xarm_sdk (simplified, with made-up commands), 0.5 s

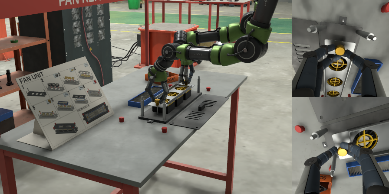R 575 -177 85, -1 0 -100, 16 99 -1, 14, tips 0 -15 144, 12 8 145, -12 23 147. L 583 165 86, 0 0 -100, 100 4 0, 13, tips 0 18 144, 12 -20 147, -12 -4 143. Base. Camera -133 1615 647, 45 -83 -32, -88 -47 -1
right.set_servo_cartesian([574.8, -177.2, 84.5, -179.7, -0.5, 171.0])
right.set_gripper_position(95)
right.move_thumb(0.0, -15.5, 144.1)
right.move_index(11.5, 8.1, 144.7)
right.move_middle(-11.5, 23.3, 147.5)
left.set_servo_cartesian([583.3, 164.7, 85.6, 179.9, 0.0, 92.1])
left.set_gripper_position(87)
left.move_thumb(0.0, 17.8, 144.2)
left.move_index(11.5, -20.5, 147.1)
left.move_middle(-11.5, -3.9, 142.6)
base.move(0.0, 0.0, 0.0)

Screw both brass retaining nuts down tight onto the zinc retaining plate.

right.set_servo_cartesian([580.9, -174.2, 119.3, -180.1, 0.0, 170.9])
right.set_gripper_position(297)
right.move_thumb(0.0, -30.1, 145.0)
right.move_index(11.5, 30.3, 146.0)
right.move_middle(-11.5, 31.0, 146.3)
left.set_servo_cartesian([582.2, 172.2, 117.5, 179.8, 0.1, 92.1])
left.set_gripper_position(296)
left.move_thumb(0.0, 31.1, 145.2)
left.move_index(11.5, -30.1, 147.1)
left.move_middle(-11.5, -29.6, 145.9)
base.move(0.2, 0.2, 0.1)
